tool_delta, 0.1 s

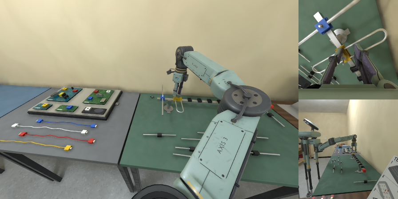R 183 371 561, 0 100 0, 60 0 80, 35. Base. Camera 499, 0 61 79, 100 0 0

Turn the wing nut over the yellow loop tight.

R501519501500500492499 B500500500
